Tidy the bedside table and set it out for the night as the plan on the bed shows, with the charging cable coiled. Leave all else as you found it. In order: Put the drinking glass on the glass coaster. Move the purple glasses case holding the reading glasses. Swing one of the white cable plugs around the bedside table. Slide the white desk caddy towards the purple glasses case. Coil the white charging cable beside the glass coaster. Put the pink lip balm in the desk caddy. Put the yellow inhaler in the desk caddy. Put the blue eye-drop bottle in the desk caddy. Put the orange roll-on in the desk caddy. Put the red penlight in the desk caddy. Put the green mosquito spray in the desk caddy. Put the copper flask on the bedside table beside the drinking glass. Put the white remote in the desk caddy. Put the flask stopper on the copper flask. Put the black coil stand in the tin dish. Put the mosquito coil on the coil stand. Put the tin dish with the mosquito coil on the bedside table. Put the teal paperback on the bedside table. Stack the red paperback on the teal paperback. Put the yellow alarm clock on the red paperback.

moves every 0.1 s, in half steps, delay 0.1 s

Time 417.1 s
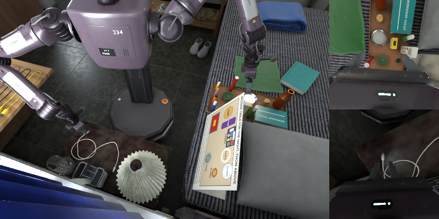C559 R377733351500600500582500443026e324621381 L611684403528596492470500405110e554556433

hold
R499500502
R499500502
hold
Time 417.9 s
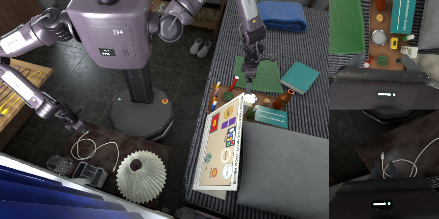C559 R377731351500600499585500448026e323620381 L611684403528596492470500405110e554556433

R507474478493440506532e502486485
R508476465490426511500e510486473
R509478454491416513500e511490470
R513478452493412514500e515492468
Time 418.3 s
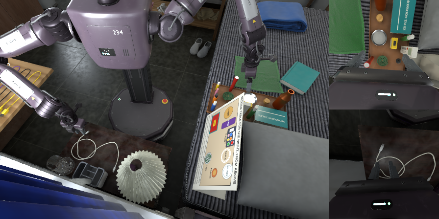C559 R379725344495600492600504494026e324617378 L611684403528596492470500405110e554556433

R514480447492412516500e520488462
R515482445492412518500e523486459
R515482445495414520500e523488461
R515482443495414522500e524488463
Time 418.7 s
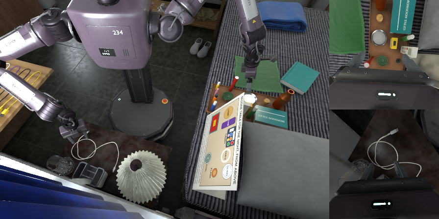C559 R382721332491598482580518557058e328615370 L611684403528596492470500405110e554556433

R515482443494414524500e524482463
R515484443494414526500e526480463
R517486444496414528500e532482463
R515486445497416530500e535482467
